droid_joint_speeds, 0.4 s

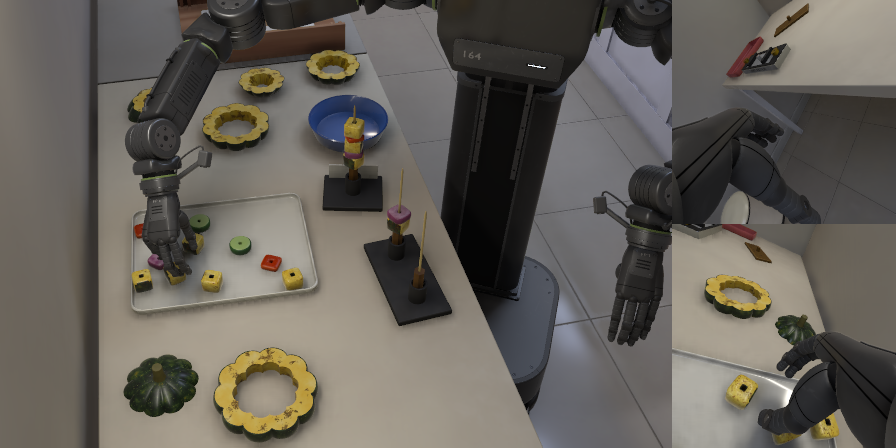R joints 75 64 -92 62 124 -42 -24, 589 -432 870, -5 29 -96, 98 18 0, 46, tips 13 10 104, 20 68 105, 6 68 106, -9 33 56, -18 33 50. L joints 51 65 -64 119 42 -66 57, 502 259 886, 0 0 -100, -100 0 0, 81, tips 13 10 103, 18 -89 104, 3 -90 105, -11 -90 102, -24 -88 86. Torso joints 705. Base. Camera 1397 91 1850, -68 -22 -70, -31 95 0

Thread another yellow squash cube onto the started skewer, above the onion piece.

[-0.02, 0.02, -0.07, 0.17, -0.12, 0.18, 0.22, 0.44, 0.000, 0.000, 0.000, 0.000, 0.000, 0.000, 0.000, 0.000, 0.000, 0.000, 0.000, 0.000, 0.000, 0.000, 0.000, 0.00, 0.00, 0.00, 0.00, 0.00, 0.00, 0.00, 0.00, 0.000, 0.000, 0.000, 0.000, 0.000, 0.000, 0.000, 0.000, 0.000, 0.000, 0.000, 0.000, 0.000, 0.000, 0.000, 0.000, 0.000, 0.000, 0.000]
